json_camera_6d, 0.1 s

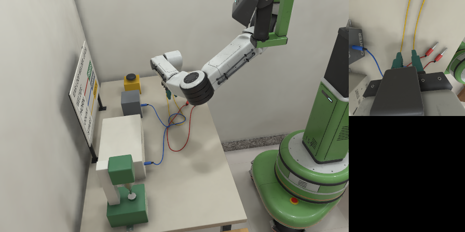R -12 -106 1410, -3 63 77, 88 -35 32, 27. Base. Camera 910, -7 -76 -65
{"arm": {"position": [-0.012, -0.106, 1.410], "rotation": [-0.480, -0.689, 0.543, 0.877, -0.354, 0.325], "gripper": 0.027}, "base": [0.000, 0.000, 0.000]}

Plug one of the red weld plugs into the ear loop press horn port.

{"arm": {"position": [0.025, -0.109, 1.416], "rotation": [-0.175, -0.778, 0.603, 0.984, -0.160, 0.079], "gripper": 0.027}, "base": [0.000, 0.000, 0.000]}
